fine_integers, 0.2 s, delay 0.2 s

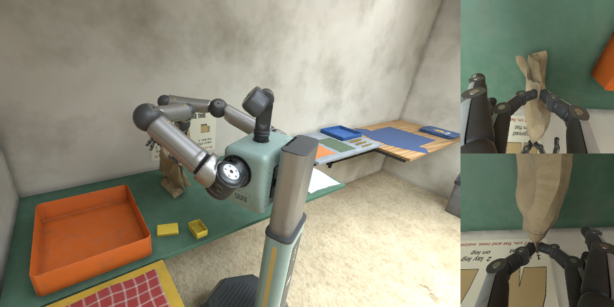R 738 -99 232, 23 -9 -97, 37 93 0, 1, tips 0 -11 143, 23 78 145, 0 8 144, -23 85 143. L 514 0 227, 22 -9 -97, 42 91 1, 0, tips 0 12 143, 23 -88 140, 0 -6 144, -23 -78 145. Base. Camera -324 871 830, 47 -78 -42, -84 -54 7
73767,-9894,23237,5459,28459,-648,62,0,-1071,14305,2303,7818,14467,0,761,14425,-2303,8460,14277,51410,26,22690,6324,28306,-645,7,0,1212,14306,2303,-8846,14041,0,-565,14362,-2303,-7831,14467,0,0,0

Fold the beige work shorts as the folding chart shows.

73629,-10233,22511,5468,28495,-618,0,0,815,13358,2303,7791,14478,0,-2125,12713,-2303,8894,13975,51272,-281,22157,6325,28304,-644,0,0,-715,13308,2303,-8867,14053,0,2155,12648,-2303,-7815,14477,0,-2,-1
